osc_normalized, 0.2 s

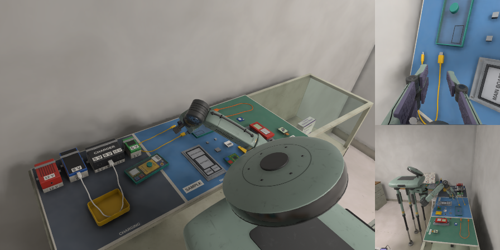R 712 -175 94, 58 -21 -79, -82 -20 -54, 35. Base. Camera -51 387 833, 64 -48 -61, -56 -83 7

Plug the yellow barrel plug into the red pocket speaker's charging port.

[0.195, -0.014, -0.070, 0.087, 0.238, 0.000, 0.48, 0.000, 0.000, 0.000]
